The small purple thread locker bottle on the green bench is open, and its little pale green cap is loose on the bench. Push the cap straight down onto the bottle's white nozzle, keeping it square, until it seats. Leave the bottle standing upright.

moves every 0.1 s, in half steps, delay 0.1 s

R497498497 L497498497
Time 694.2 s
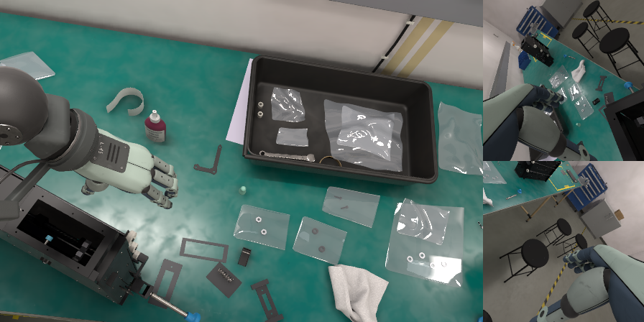C566 R517638187500600500600500491081t513490603i518589604m503590605r489590602e432587154 L481645296500600500400500508081t513510603i518411604m503411605r489410602e426577249

Lm500501500
Li498500500m500516499r500509501
Li496500500m500537488r500536496
Li496500500m501548468r502554473
Li497500500m502537463r502546457
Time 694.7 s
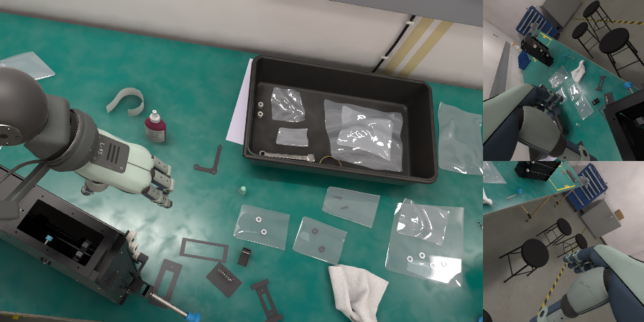C566 R517638187500600500600500491081t513490603i518589604m503590605r489590602e432587154 L481645296500600500400500509074t513510603i515411604m503436600r489432602e426577249

Lm502518471r502523461
Lr501505479
Lm500502494r500501493
Lm500500496r500499495
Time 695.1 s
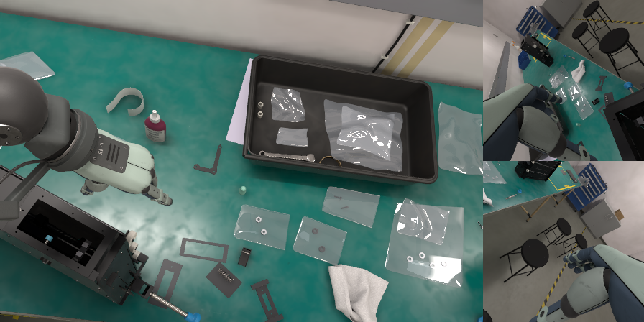C566 R517638187500600500600500491081t513490603i518589604m503590605r489590602e432587154 L481645296500600500400500509060t513510603i513411604m505464566r491467560e426577249

L500498500500496497500t500497501i500503501
L504494504499488496500t500493501i500507501e518508493
L508492509496478493500t500490501i500510501
L513492510494472491500t500489500i500511500
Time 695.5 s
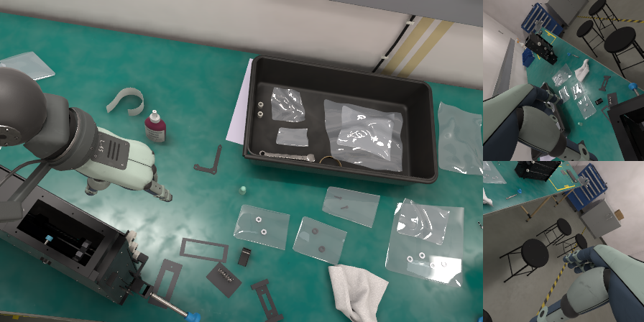C566 R517638187500600500600500491081t513490603i518589604m503590605r489590602e432587154 L482645297502600499400502502054t513506604i513416605m505463562r491466556e427578248

L514492511494468489500t500489500i500510500e511504483
L517494511494466489500t500489500i500510500
L517498511494464489500t500489500i500511500
L517500509494466489500t500488500i500511500
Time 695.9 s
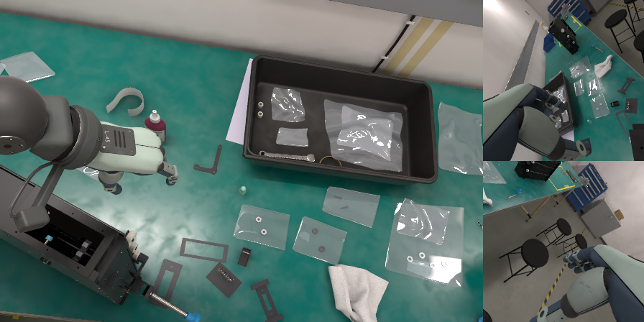C566 R517638187500600500600500491081t513490603i518589604m503590605r489590602e432587154 L486644300511599495403509477034t513493605i513429605m505463562r491466556e429579244

L517502509493466487500t500501500i500501500
L518506510493466487500t500490499i500511499m500500499r500500499
L518508510494466489500t500502500i500501500m499500500r501500500
L517510509494466489500t500497500i500504500m500500501
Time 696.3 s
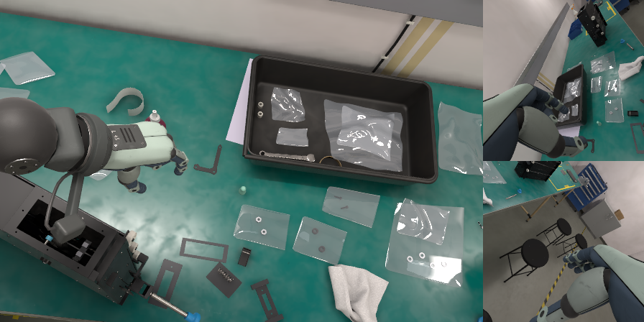C566 R517638187500600500600500491081t513490603i518589604m503590605r489590602e432587154 L491645303521598495414516452022t513485604i513439605m505463562r491466555e432580240

L517512509494466489500t500498500m500500501r500500501
L520514509494466489500t501486497i501514497m500500499r500500499
L520516509494466489500t500499500i500501500m500500499r499500500
L520520509494466489500t500497500i500502500
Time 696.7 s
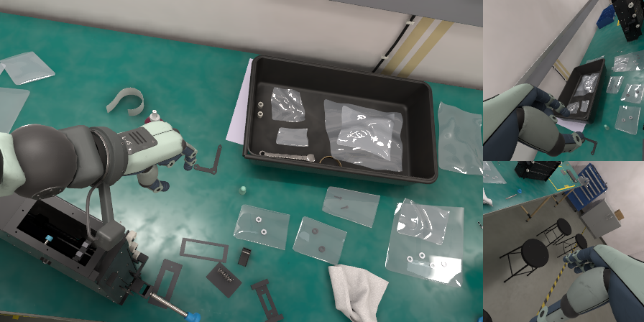C566 R517638187500600500600500491081t513490603i518589604m503590605r489590602e432587154 L496648305530595497431520430011t513478603i514445604m505464562r492466555e436584234

L520522509494464489500t499504501i499493501m500500501
L521524507494464489500
L521526507494466489500
L521530507494466489500e520522489
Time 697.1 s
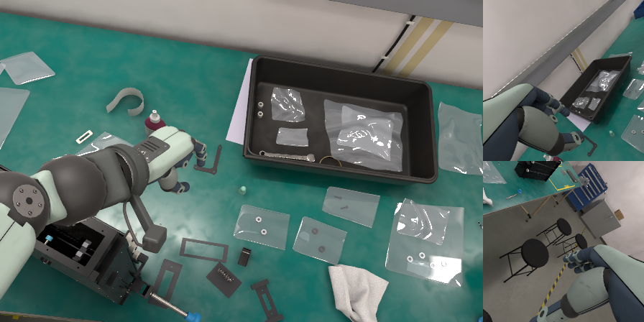C566 R517638187500600500600500491081t513490603i518589604m503590605r489590602e432587154 L501653308538592502454521413016t513481604i513440605m505464563r491466555e442589228

L520532509493466487500e513512501
L520532509493466487500e514510509
L521536507494466489500e518512513
L524540507494464489500e524514518
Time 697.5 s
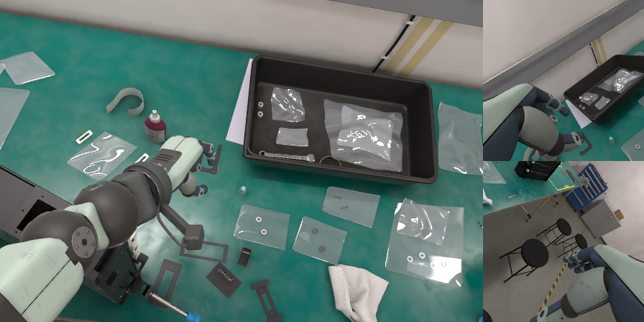C566 R517638187500600500600500491081t513490603i518589604m503590605r489590602e432587154 L506661310545589508480519404017t513481604i513440605m505464563r491466555e446593228

L523544509494464489500e527518524
L523546509494466489500e535528519
L521550510493466487500
L521552510493464487500
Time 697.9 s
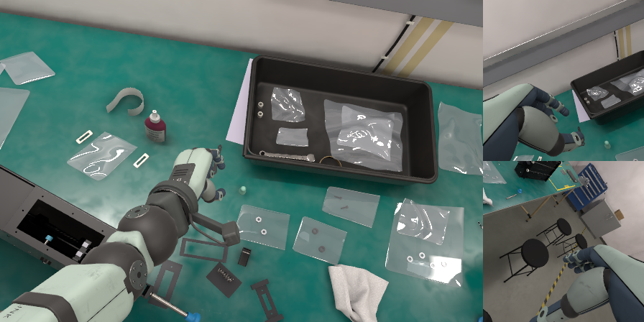C566 R517638187500600500600500491081t513490603i518589604m503590605r489590602e432587154 L512671313549585517508515401017t513481604i513440605m505464563r491466555e451596232

L523558511494464489500
L523562511494466489500
L521570513494466489500
L521578516494466489500
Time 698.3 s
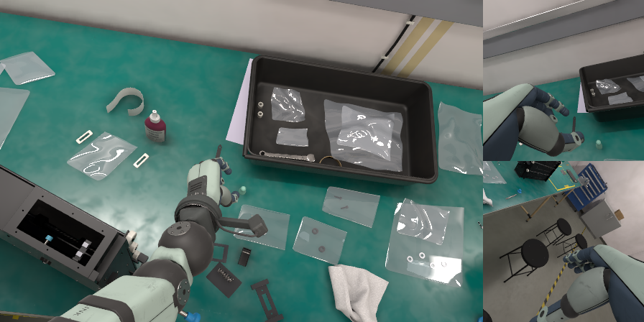C566 R517638187500600500600500491081t513490603i518589604m503590605r489590602e432587154 L518684316551582527535509407017t513481604i513440605m505464563r491466555e461607236

L520580517494468489500
L515576518494472491500
L510564516496480493500
L506548511497488494500
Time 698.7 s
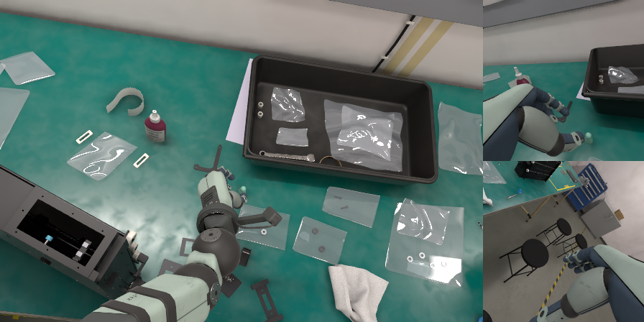C566 R517638187500600500600500491081t513490603i518589604m503590605r489590602e432587154 L523702321549580535556502417017t513481604i513440605m505464563r491466555e469623243

L500528506500492497500
L499510501
hold
hold
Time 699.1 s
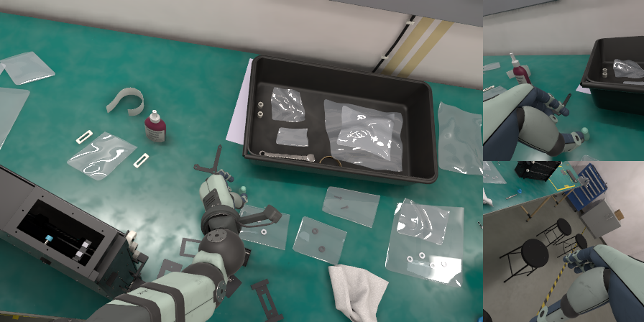C566 R517638187500600500600500491081t513490603i518589604m503590605r489590602e431587154 L523708322549579537560500420017t513481604i513440605m505464563r491466555e471630247

hold
hold
L497496497
L496494496
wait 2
L500498500
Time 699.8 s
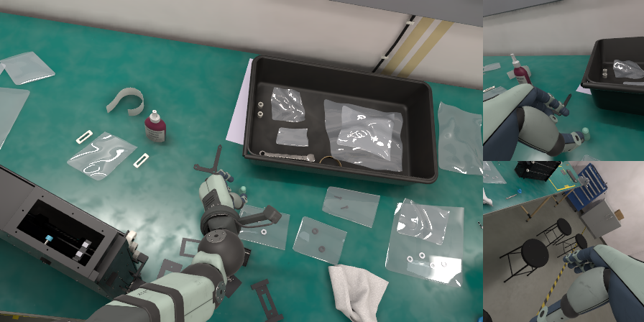C566 R517638187500600500600500491081t513490603i518589604m503590605r489590602e432587154 L523707322549579537560501420017t513481604i513440605m505464563r491466555e471630246

L506506503
L510514507499500499500
L511522509
L511526509
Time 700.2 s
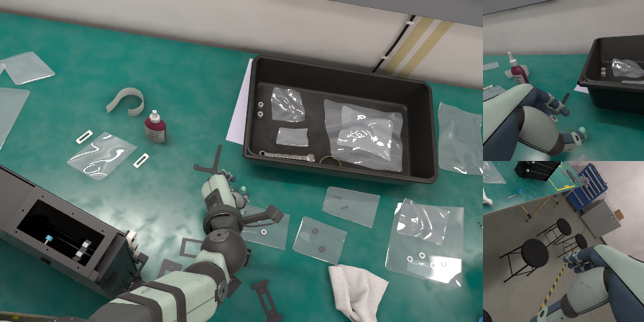C566 R517638187500600500600500491081t513490603i518589604m503590605r489590602e432587154 L525709323549579537560500420017t513481604i513440605m505464563r491466555e471632248

L506526506
L501520501
L500512500
L497508500
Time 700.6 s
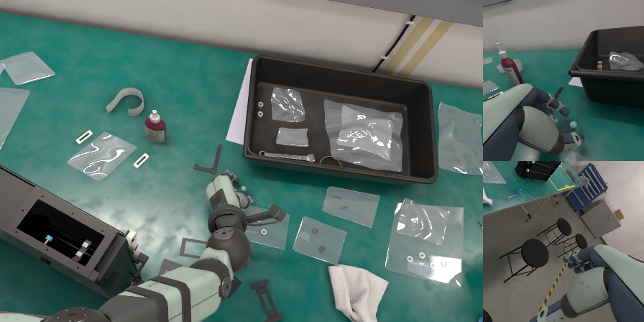C566 R517638187500600500600500491081t513490603i518589604m503590605r489590602e431587154 L527715324550579537560500420017t513481604i513440605m505464563r491466555e472639250

hold
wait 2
Lt500496500i500502500
Lt500495500i500504500
hold
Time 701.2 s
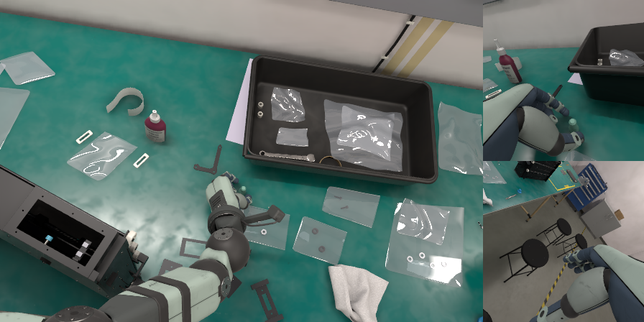C566 R517638187500600500600500491081t513490603i518589604m503590605r489590602e431587154 L527716324550579537560500420016t513481604i513440605m505464563r491466555e472640250

Lt500496500i500504500
Lt500497500i500503500
Lt500497500i500504500
Lt500497500
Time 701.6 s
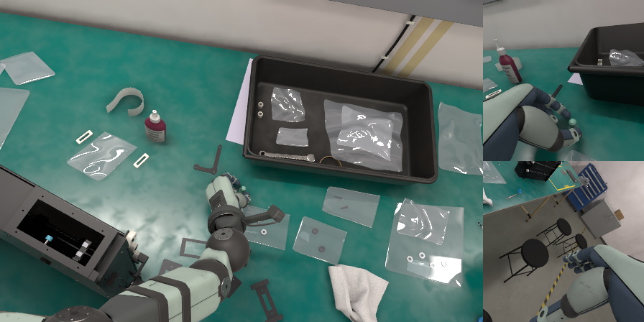C566 R517638187500600500600500491081t513490603i518589604m503590605r489590602e431587154 L527716324550579537560500420008t513475604i513445605m505464563r491466555e472640250

L499498499t500497500i500504500
Lt500497500i500504500
Lt500496500i500504500
Lt500499500i500501500
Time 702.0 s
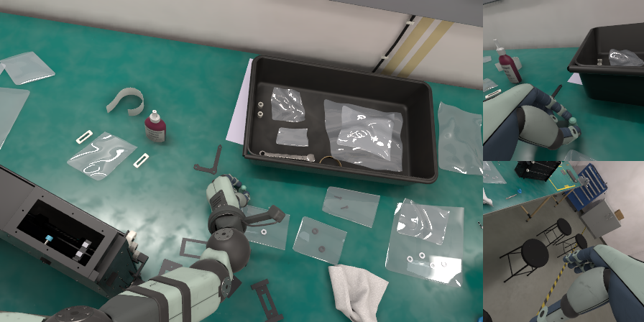C566 R517638187500600500600500491081t513490603i518589604m503590605r489590602e431587154 L527716324550579537560500420004t513473604i513448605m505464563r491466555e472640250

Lt500496499i500504499m500500498r500500498
Lm500500497
Lt500493498i501506498r500500497
Lm500500497
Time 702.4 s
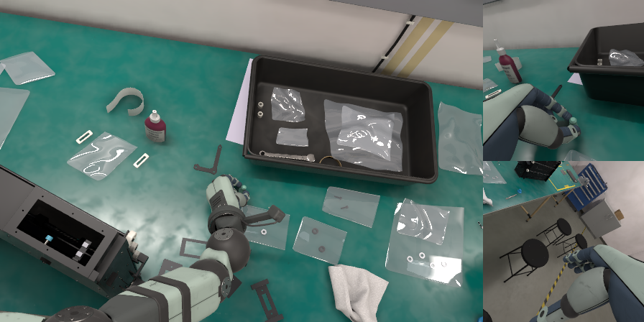C566 R517638187500600500600500491081t513490603i518589604m503590605r489590602e432587154 L527716324550579537560500420003t513472604i513449605m505463561r491466554e472640250

Lm500500497r500500498
Lr500500498
L497484497500502500500m500500498
L496464496500506500500m500500498r500499498e499474490
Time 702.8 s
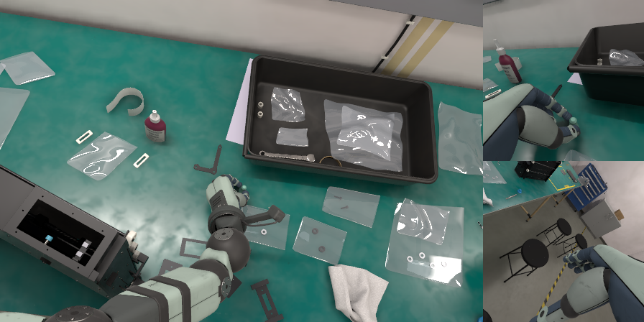C566 R517638187500600500600500491081t513490603i518589604m503590605r489590602e432587154 L527716324550579536559500420002t512471604i513449605m505463558r491466551e472640250

L494436497500512500500e493448484
L490410501500518500500e483422486
L482396507500524500500
L470396515500528500500
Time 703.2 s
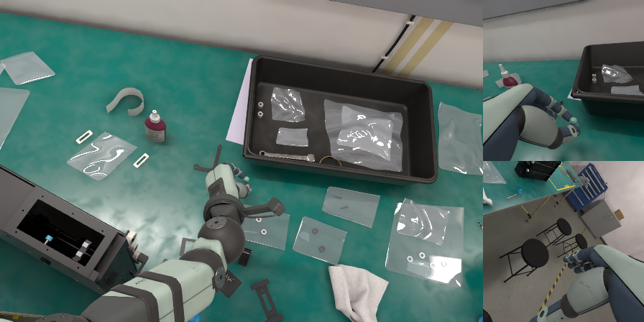C566 R517638187500600500600500491081t513490603i518589604m503590605r489590602e431587154 L526701325553579531550500414002t512471604i513449605m505463556r491465550e470628248

L459406527500532500500t501493498
R497500500 L448418538501534499500i501506498m500500499r500500499
L436436546501536499500
L425456555501536501500i501507498e457446554
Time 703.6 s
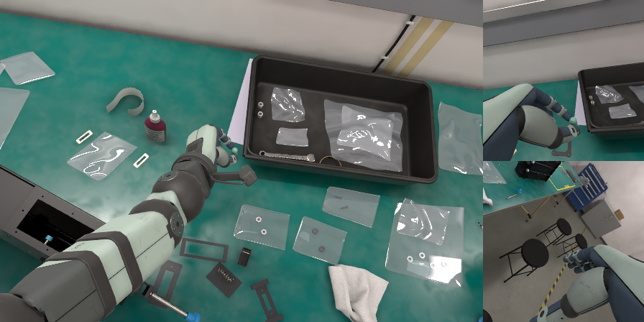C566 R517638187500600500600500491081t513490603i518589604m503590605r489590602e431587154 L516682331559579517528500404002t512471604i513449605m505463556r491465549e461607250

L418474559501536501500m500499499e457460568
L414492561500534500500r500499499e453472586
L409506559500532500500e452486599
L409518556501532499500e450500603
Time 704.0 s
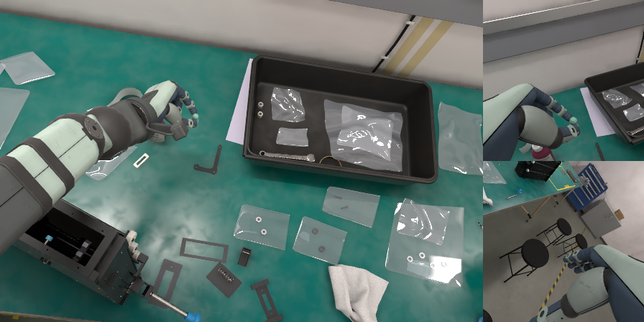C566 R517638188500600500600500491081t513490603i518589604m503590605r489590602e432587154 L497678344561579501502500400002t512471604i513450605m505462555r491464548e451597265

L415524548501528499500
L426526537501524501500
L442524527501518501500
L458520517500514500500
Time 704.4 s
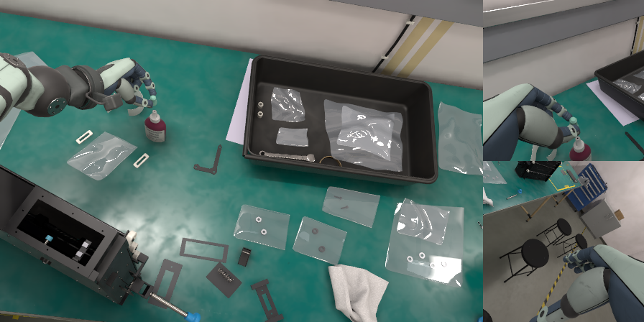C566 R517638188500600500600500491081t513490603i518589604m503590605r489590602e432587154 L480684353560579489482500402003t512471604i513450605m505462554r491464548e440598285

L472512508
hold
hold
hold
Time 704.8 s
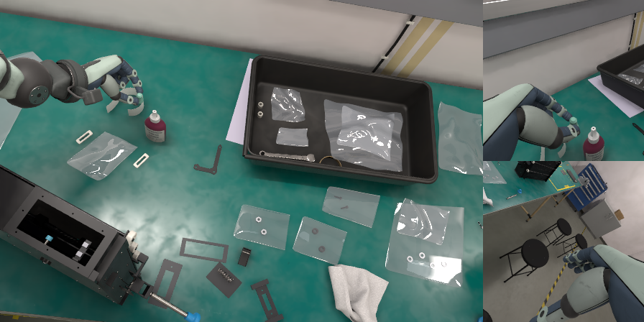C566 R517638188500600500600500491081t513490603i518589604m503590605r489590602e432587154 L476686355560579486477500403003t512471604i513450605m505462554r491464548e436601292

L500498497
L504500496500502497500
L507500496t502493498
L509498494500500497500
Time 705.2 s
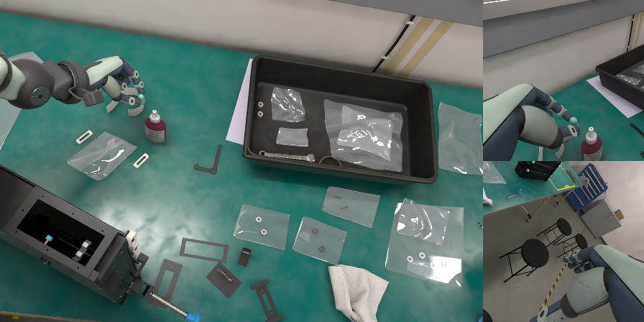C566 R517638188500600500600500491081t513490603i518589604m503590605r489590602e432587154 L477687354561578485476500403003t512471604i513450605m505462554r491464548e436601292

L507498493
L507500493499500496500
L507500493
L509500494
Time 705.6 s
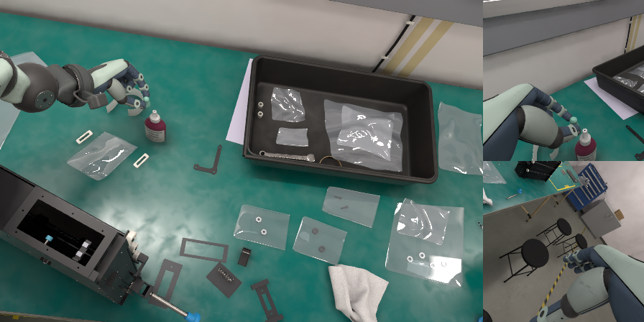C566 R517638187500600500600500491081t513490603i518589604m503590605r489590602e432587154 L479687353562577485476500403003t513471604i513450605m505462554r491464548e436601292

L509500494500500497500
L506502494
L503506494
L503508494499500499500
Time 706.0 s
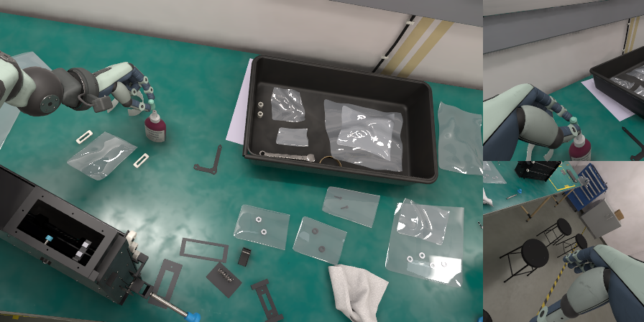C566 R517638187500600500600500491081t513490603i518589604m503590605r489590602e432587154 L481688353563576485476500403002t513471604i513450605m505462554r491464548e437602293

L503508497
L501508499500500497500
L499508499
L497508497
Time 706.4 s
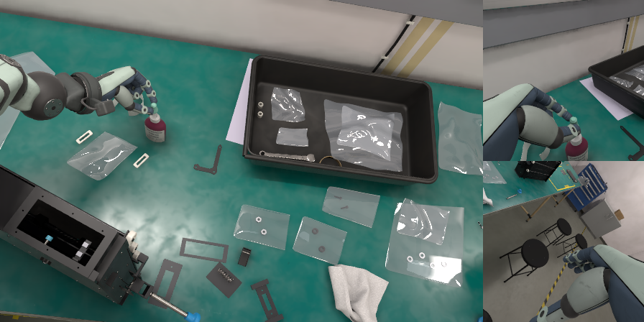C566 R517638188500600500600500491081t513490603i518589604m503590605r489590602e432587154 L482690352564575484476500403002t513471604i513450605m505462554r491464548e437603294

L497508497
L497508497
L499508499
L499508499
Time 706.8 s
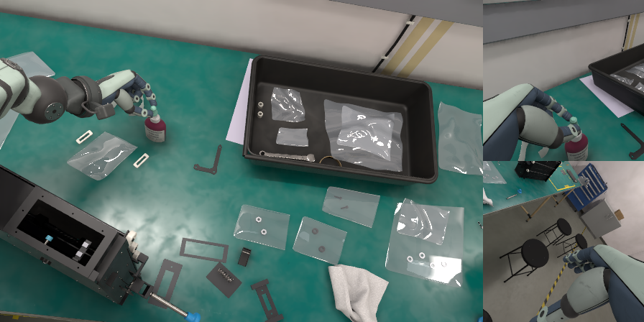C566 R517638188500600500600500491081t513490603i518589604m503590605r489590602e432587154 L482692352564575484476500403002t513471604i513450605m505462554r491464548e437605295

L497508500
hold
hold
Lt500493498i501506498
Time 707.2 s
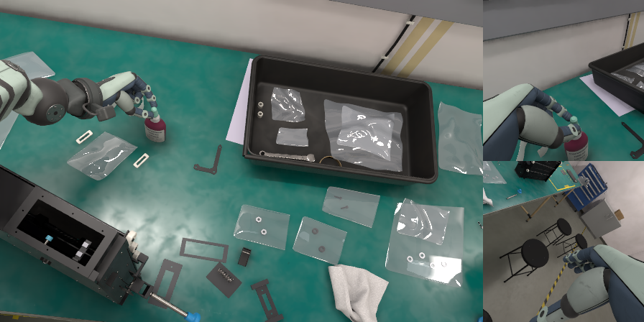C566 R517638187500600500600500491081t513490603i518589604m503590605r489590602e432587154 L482694352564575484476500403002t514471604i513450605m505462554r491464548e437606296

Lt499497499i500503499
Lt500501500i500499500
hold
Lt500501500i500499500
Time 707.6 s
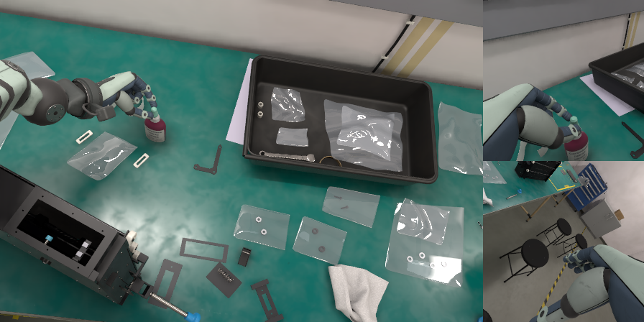C566 R517638187500600500600500491081t513490603i518589604m503590605r489590602e432587154 L482694352564575484476500403004t514472604i513449605m505462554r491464548e437606296

Lt500501500i500499500
Lt500502500i500498500
Lt500503500m500500501r500501501
Lt499503500i499498500m500502503r500501504
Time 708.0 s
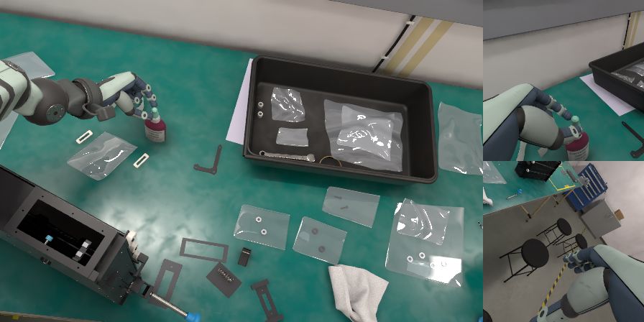C566 R517638188500600500600500491081t513490603i518589604m503590605r489590602e432587154 L482694352564575484476500403006t514473604i513448605m505462554r491464548e437606296

Lm500500503
Lm500502504r500501505
L497492497508504500500i500499500m500501503r500501504
L499482496520510497500m500501503
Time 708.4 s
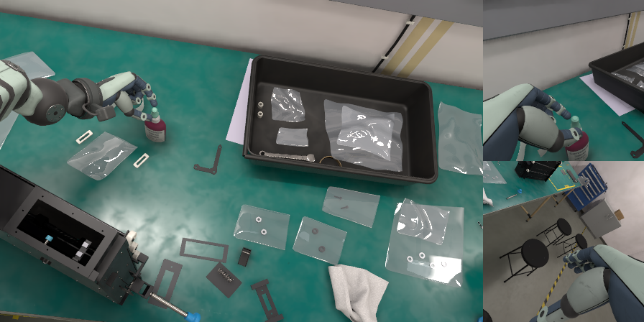C566 R517638188500600500600500491081t513490603i518589604m503590605r489590602e432587154 L482694352564575485476501403008t513476604i513446605m505464558r491466553e437606296

L497478494527514496500
L496480493528516494500m500500502
L496486493528518494500r500500501
L496490493528518494500m500499501
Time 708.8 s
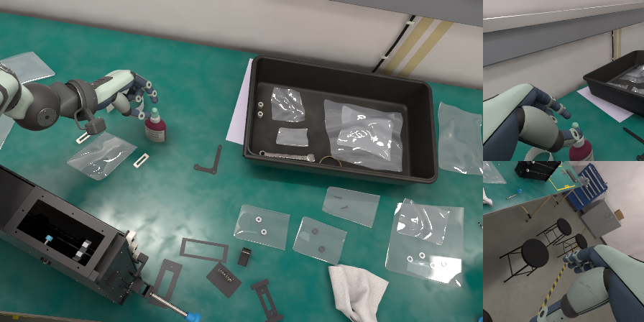C566 R517638187500600500600500491081t513490603i518589604m503590605r489590602e432587154 L482690352565576493466521408009t513476604i513445605m505465561r491466555e437606296

L497492494521512496500m500499501
hold
hold
hold
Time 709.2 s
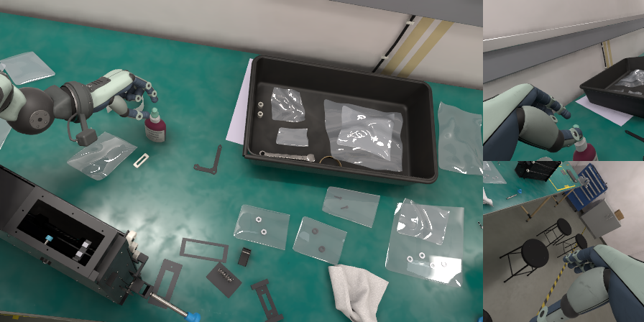C566 R517638188500600500600500491081t513490603i518589604m503590605r489590602e432587154 L482689351566575497460532414009t513476604i513445605m505464562r491466556e437608298

L497498497t505498500i500496501m500500502
Lt524488497i499480500m499499514r500501507
Lt539472486i501456493m497472540r499492529
Lt538457473i505444480m497428536r496457545
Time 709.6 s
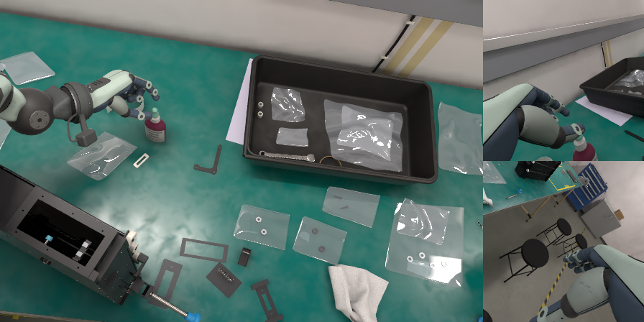C566 R517638188500600500600500491081t513490603i518589604m503590605r489590602e432587154 L482689351566575497460532414009t526471604i512434606m505464570r491467559e437608298

Lt518451463i509457479m498411510r494421526
Lt497459467i508475482m501431486r495420499
Lt491477481i505494495m502476488r498456488
Lt495493494i501502502m501497497
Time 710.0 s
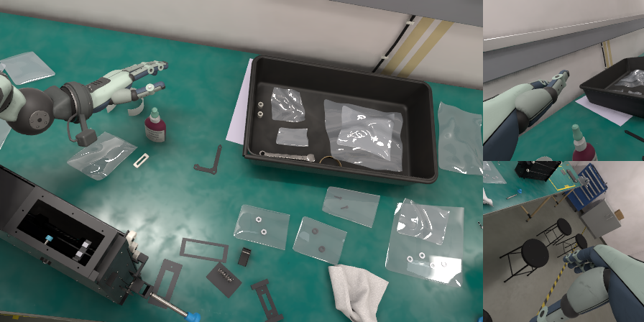C566 R517638188500600500600500491081t513490603i518589604m503590605r489590602e432587154 L482689351566575497460532414027t554419566i520383585m503377591r485390592e437608298

Lt497506505i495523517m500519511r501507505
Lt493519511i493549522m499561509r502539512
Lt483530510i494566516m501581481r505572493
Lt473538501i498554506m502564464r505570464
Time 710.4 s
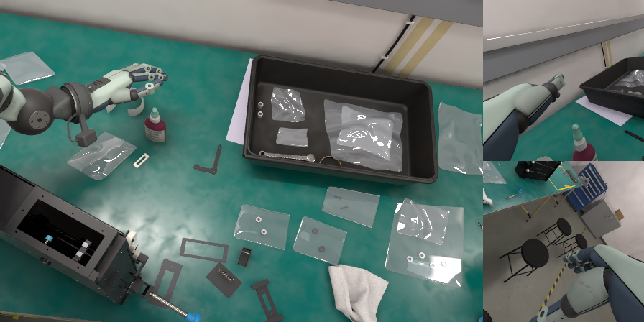C566 R517638188500600500600500491081t513490603i518589604m503590605r489590602e432587154 L482689351566575497460532414000t546426572i515413605m503415605r487408599e437608298

Lt476530495i500532498m502530465r503543458
Lt484521494i500511498
Lt492509496i500503499m500502494
Li500504499m500501495r500500495
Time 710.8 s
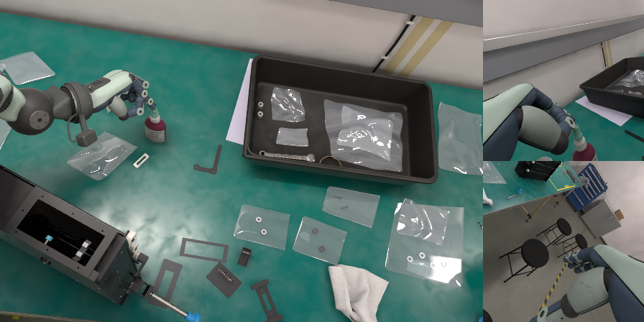C566 R517638188500600500600500491081t513490603i518589604m503590605r489590602e432587154 L482689351566575497460532414000t521461570i514456606m505463567r491467559e437608298

L499500499t498502498
L501504499t499501499
hold
L500500497i500501500
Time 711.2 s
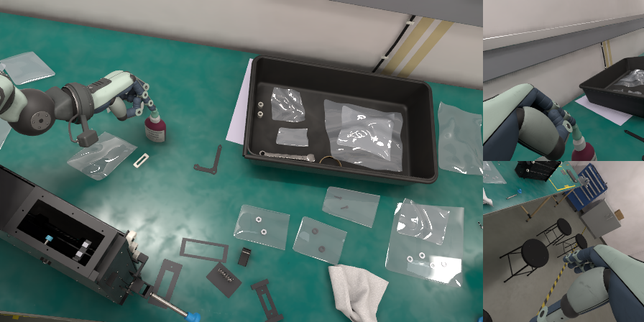C566 R517638188500600500600500491081t513490603i518589604m503590605r489590602e432587154 L482690351566575497460532414000t518463567i514459605m505464563r491466556e437609298

hold
hold
hold
L497502500
L497506500
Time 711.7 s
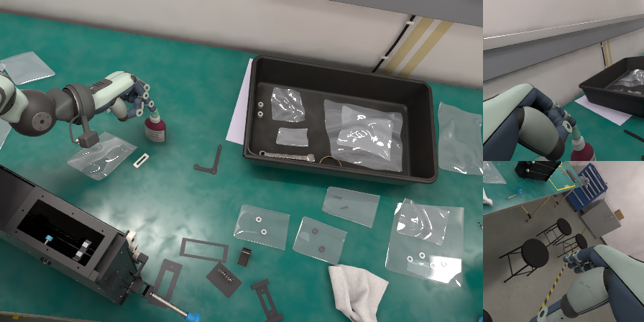C566 R517638188500600500600500491081t513490603i518589604m503590605r489590602e432587154 L482690351566575497460532414000t518463567i514460605m505464563r491466555e437609298

L499510499
L497514497
L496514499
L497514500
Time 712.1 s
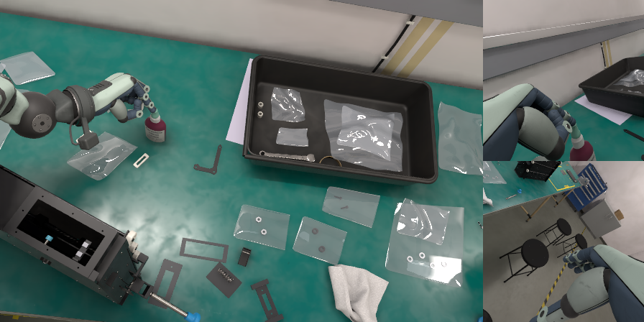C566 R516638187500600500600500491081t513490603i518589604m503590605r489590602e432587154 L482691351567574497460533414000t518463567i514459605m505464563r491466555e437610299

hold
L497514500500500503500
Li500501500
Li500502499
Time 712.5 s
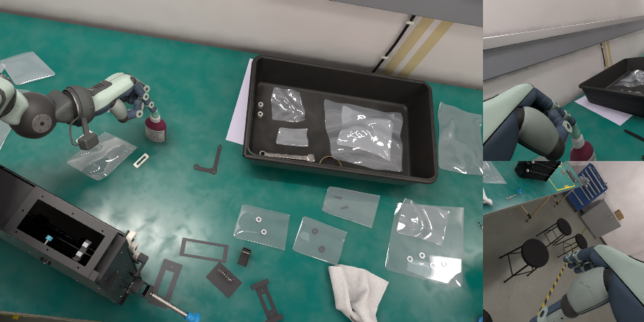C566 R516638187500600500600500491081t513490603i518589604m503590605r489590602e432587154 L482691351567574498460534415000t518463567i514459605m505464563r491466555e437610300

hold
Li500501500
Li500501500
L499498499500500500500
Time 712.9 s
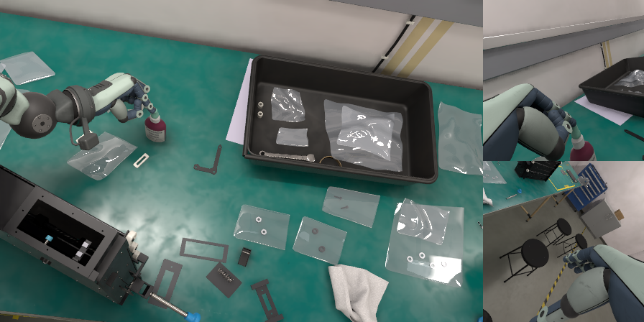C566 R516638187500600500600500491081t513490603i518589604m503590605r489590602e432588154 L482691351567574498460534415000t518463567i515461604m505464563r491466555e437611300

L499498499499500501500i499500500
L497490500497500503500
L490468499496498504500
L484446504490494504500
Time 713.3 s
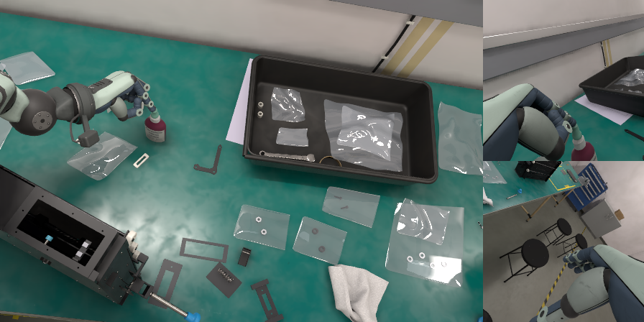C566 R517638188500600500600500491081t513490603i518589604m503590605r489590602e432587154 L482690351566575496460531414000t518463567i515460604m505464563r491466555e437609299

L473438510479488507500
L463440517473482510500
L460452520472480511500
L463464520472482511500
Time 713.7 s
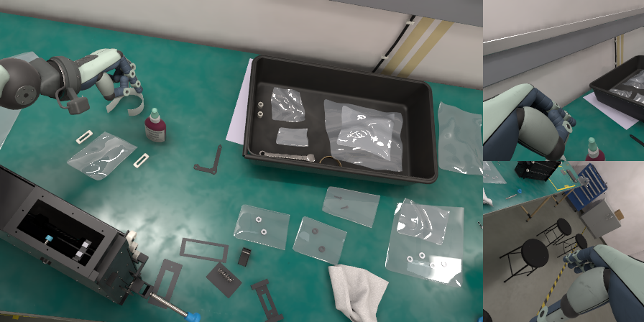C566 R517638187500600500600500491081t513490603i518589604m503590605r489590602e432587154 L476677354562578491468515406000t518463567i514460604m505464563r491466555e435599291

L470474515477486508500
L480484508486490506500
L490492501
hold
